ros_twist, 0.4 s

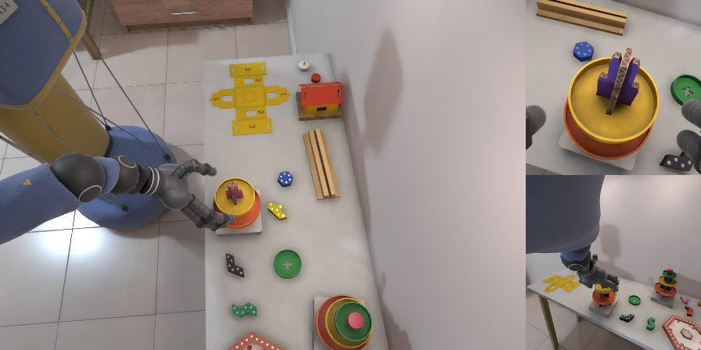R 722 -305 180, 58 28 -76, 51 -86 8, 122, tips 0 -73 177, 15 72 178, -15 72 178. Base. Camera 930 -604 1038, -11 40 -91, 97 24 -2

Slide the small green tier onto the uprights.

twist: {linear: {x: -0.030, y: -0.028, z: 0.058}, angular: {x: 0.00, y: 0.02, z: -0.08}}
gripper: {position: 0.107}
thumb: {thumb_x: 0.000, thumb_y: 0.022, thumb_z: 0.000}
index: {index_x: 0.000, index_y: -0.013, index_z: 0.002}
middle: {middle_x: 0.000, middle_y: -0.017, middle_z: 0.000}
cmd_vel: {linear: {x: 0.000, y: 0.000}, angular: {z: 0.000}}
